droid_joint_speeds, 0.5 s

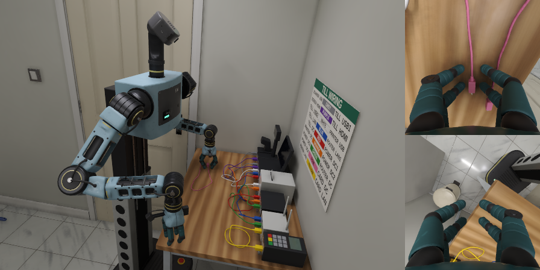R joints -26 41 2 128 37 -95 -110, 295 -314 98, 0 0 -100, -68 73 0, 22, tips 18 -19 131, 19 19 131, -19 19 131, -19 -19 131. L joints -44 10 13 127 16 -84 19, 200 322 19, 0 1 -100, -92 -39 0, 26, tips 19 21 132, 19 -22 131, -19 -22 131, -19 21 132. Torso joints 871. Base. Camera 593 -903 798, -31 86 -41, 93 36 6

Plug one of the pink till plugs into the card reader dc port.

[0.00, 0.00, 0.00, 0.00, 0.00, 0.00, 0.00, 0.80, 0.000, 0.000, 0.000, 0.000, 0.000, 0.000, 0.000, 0.000, 0.000, 0.000, 0.000, 0.000, 0.00, 0.00, 0.00, 0.00, 0.00, 0.00, 0.00, 0.83, 0.000, -0.012, 0.000, 0.000, 0.010, 0.000, 0.000, 0.013, 0.000, 0.000, -0.012, 0.000, 0.000, 0.000, 0.000, 0.000]
